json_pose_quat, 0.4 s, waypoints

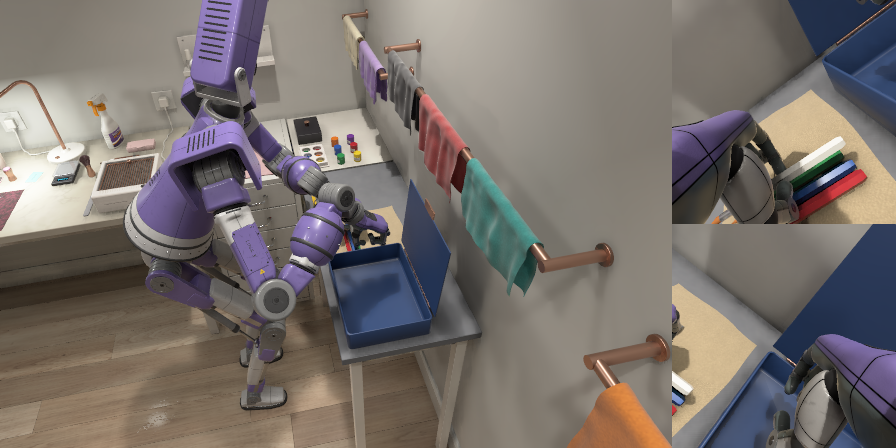R 424 -188 838, -9 0 -100, 99 9 -9, 11, tips 17 28 107, 17 65 108, 7 44 74, -10 41 65. L 402 -18 754, 0 0 -100, -100 -2 0, 2, tips 18 -34 106, 18 -57 108, 6 -45 62, -10 -43 56. Base. Camera 232 -1137 1757, 8 75 -65, 99 -16 -6
{"right": {"position": [0.424, -0.188, 0.838], "rotation": [0.031, -0.672, -0.739, 0.031], "gripper": 0.011, "thumb": [0.017, 0.028, 0.107], "index": [0.017, 0.065, 0.108], "middle": [0.007, 0.044, 0.074], "ring": [-0.010, 0.041, 0.065]}, "left": {"position": [0.402, -0.018, 0.754], "rotation": [0.001, 0.713, -0.701, 0.000], "gripper": 0.002, "thumb": [0.018, -0.034, 0.106], "index": [0.018, -0.057, 0.108], "middle": [0.006, -0.045, 0.062], "ring": [-0.010, -0.043, 0.056]}, "base": [0.000, 0.000, 0.000]}

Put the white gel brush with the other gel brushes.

{"right": {"middle": [0.007, 0.044, 0.073]}, "left": {"position": [0.403, -0.017, 0.744], "rotation": [0.001, 0.710, -0.704, 0.001], "gripper": 0.001, "thumb": [0.018, -0.038, 0.105], "index": [0.019, -0.053, 0.105], "ring": [-0.010, -0.042, 0.057]}}
